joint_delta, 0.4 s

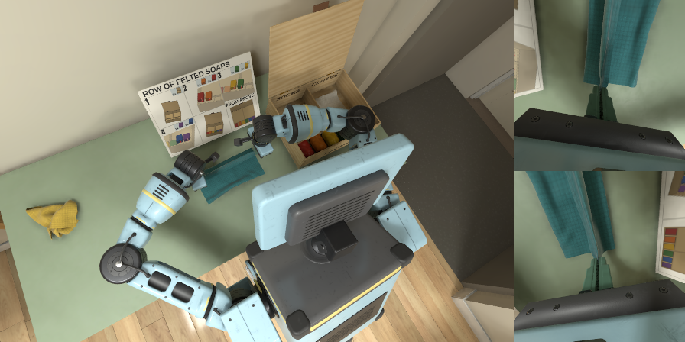R joints 129 21 -94 95 94 -88 -16, 522 -61 900, 5 -1 -100, 100 -1 5, 2. L joints 132 43 -96 106 -86 85 147, 519 194 904, 7 -3 -100, -99 9 -7, 2. Torso joints 341. Base. Camera 225 214 1868, 22 -23 -95, -48 -87 10

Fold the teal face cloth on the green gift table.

R483517490570481516553501 L482523489570474484537501 T502 B500500500
